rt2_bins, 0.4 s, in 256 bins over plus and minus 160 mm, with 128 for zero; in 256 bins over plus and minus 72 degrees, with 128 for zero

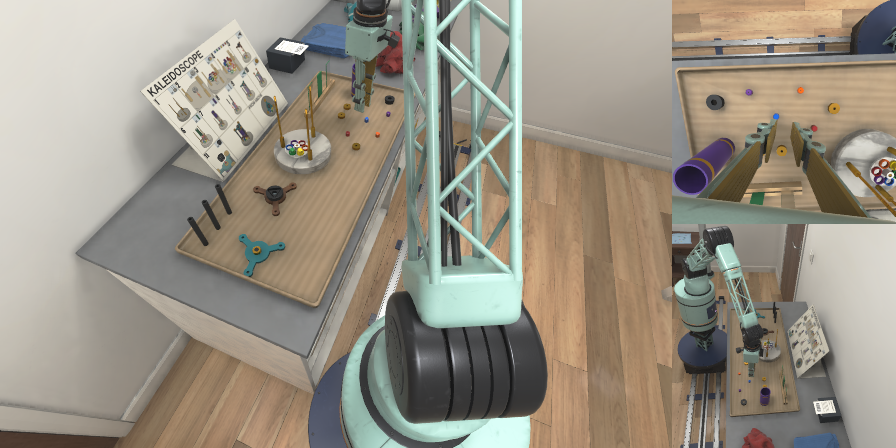R 719 -465 94, -1 2 -100, -34 94 2, 29. Base. Camera 38 166 718, 46 -35 -82, -61 -79 0

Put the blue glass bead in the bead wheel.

0 130 115 106 128 128 128 213 128 128 128
